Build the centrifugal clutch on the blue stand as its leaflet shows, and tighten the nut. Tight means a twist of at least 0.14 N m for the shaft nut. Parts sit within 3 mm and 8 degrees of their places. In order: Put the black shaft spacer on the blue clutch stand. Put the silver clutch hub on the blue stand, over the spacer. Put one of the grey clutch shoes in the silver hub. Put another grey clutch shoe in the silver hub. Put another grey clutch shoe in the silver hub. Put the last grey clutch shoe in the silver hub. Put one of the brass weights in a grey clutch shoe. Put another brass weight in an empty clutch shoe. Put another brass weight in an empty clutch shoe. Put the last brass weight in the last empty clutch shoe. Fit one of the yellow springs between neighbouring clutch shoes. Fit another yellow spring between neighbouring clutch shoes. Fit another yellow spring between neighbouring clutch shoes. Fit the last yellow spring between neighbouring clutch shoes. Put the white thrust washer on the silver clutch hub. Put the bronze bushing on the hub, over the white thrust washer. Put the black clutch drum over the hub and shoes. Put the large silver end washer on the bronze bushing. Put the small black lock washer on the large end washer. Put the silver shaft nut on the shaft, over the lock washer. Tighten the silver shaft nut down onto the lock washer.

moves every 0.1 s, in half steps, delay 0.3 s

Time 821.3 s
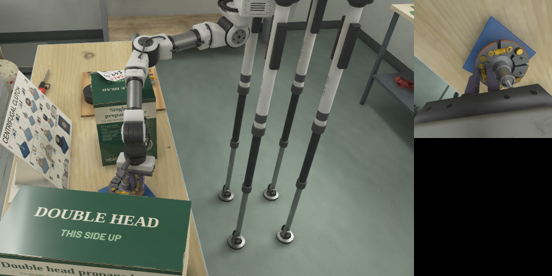C539 R456738470500600499401500513016e454660558

R500454500e496484508
R500434500
R500412500500502500500
R502396502500504500503
R500392512500510500500
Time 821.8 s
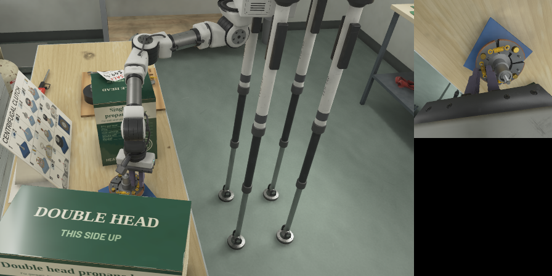C539 R456731470500600499401500513016e453656559

R498394524500516498500
R493398540500516498500
R491404554500516500500
R491410564500518500500
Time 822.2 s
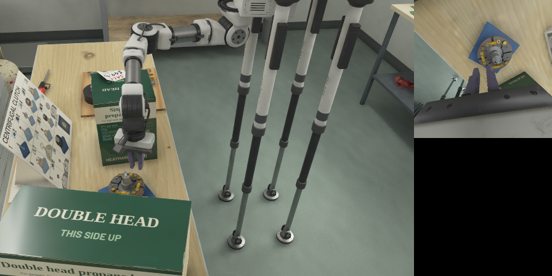C539 R456709472500600499402500518019e452644563

R491414568502518500500
R490418576502516498500
R490426582500516498500
R486448592500518500500
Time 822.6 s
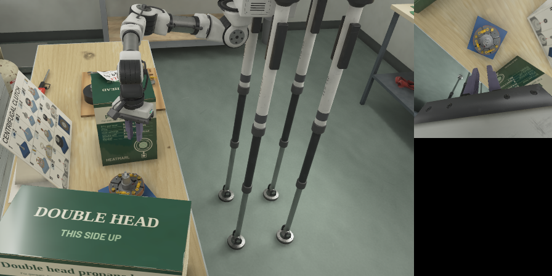C539 R454689484500600498405500531019e449632576

R484468602502518500500
R484486610502516498500
R486494612500516498500
R486500612500518500500
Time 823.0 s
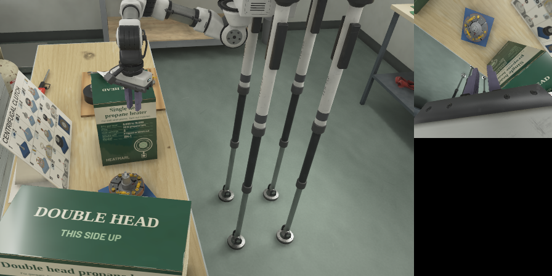C539 R452675502499600499410500543019e448625595

R484500612502518500500
R484500612502516498500
R484502612500516498500
R484502612500518500500e534512607
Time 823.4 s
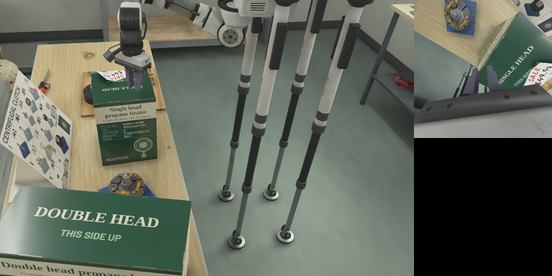C539 R449674526499600499416500554019e449623619

R486500612500518500500e540516603
R486500612502516500500
R486500612502516498500
R486502612500518498500
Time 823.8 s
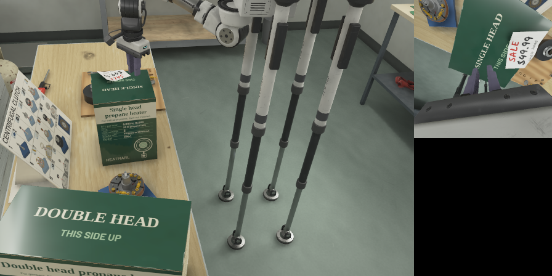C539 R446674550499600499423500564019e457625642

R486502612500518500500
R486502612502516500500
R486506610502516500500
R490520608502518500500
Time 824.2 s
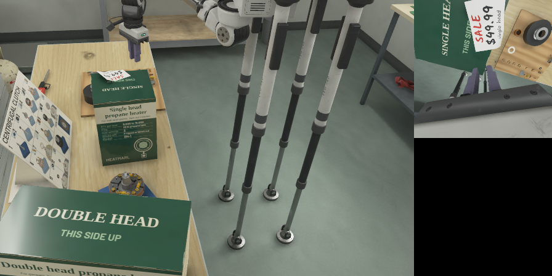C539 R443674574500600499432501573019e470629663

R494534604502518500500
R498550598500518498500
R502562592500518500500
R504568590502516500500
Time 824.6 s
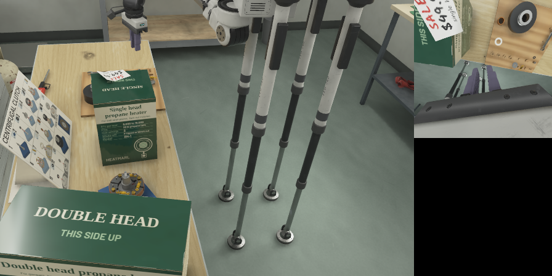C539 R441677597499600499442500582019e485634677

R508568588502516500500
R510568586500516500500e571550533
R512568586500518500500
R512570588502518500500
